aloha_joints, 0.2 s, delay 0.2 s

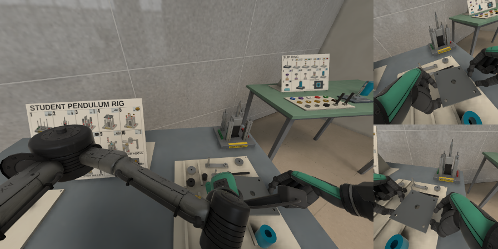R joints 67 103 -73 136 98 -24 28, 405 -220 821, -9 56 -82, 99 13 -3, 7, tips 14 33 122, 15 67 124, 7 44 69, -10 40 61, -21 39 55. L joints 96 19 -95 130 36 -92 130, 385 -100 829, 6 -40 -92, -98 -19 1, 15, tips 10 -26 124, 14 -69 125, 7 -43 67, -10 -40 60, -21 -40 54. Torso joints 153. Base. Head 6 21. Camera 203 10 1209, 81 10 -57, 10 -99 -3
[1.670, 0.326, -1.666, 2.269, 0.632, -1.606, 2.275, 0.15, 0.010, -0.026, 0.124, 0.014, -0.069, 0.125, 0.007, -0.043, 0.067, -0.010, -0.040, 0.060, -0.021, -0.040, 0.054, 1.165, 1.800, -1.282, 2.378, 1.706, -0.417, 0.497, 0.08, 0.014, 0.033, 0.122, 0.015, 0.067, 0.124, 0.007, 0.044, 0.069, -0.010, 0.040, 0.061, -0.021, 0.039, 0.055, 0.153, 0.000, 0.000, 0.000, 0.107, 0.362]

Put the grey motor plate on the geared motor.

[1.668, 0.313, -1.664, 2.258, 0.624, -1.584, 2.269, 0.19, 0.016, -0.024, 0.124, 0.015, -0.071, 0.125, 0.007, -0.043, 0.071, -0.010, -0.041, 0.063, -0.021, -0.039, 0.057, 1.166, 1.784, -1.285, 2.386, 1.724, -0.414, 0.481, 0.18, 0.015, 0.024, 0.124, 0.015, 0.069, 0.125, 0.007, 0.044, 0.068, -0.010, 0.041, 0.060, -0.021, 0.040, 0.055, 0.153, 0.000, 0.000, 0.000, 0.107, 0.362]
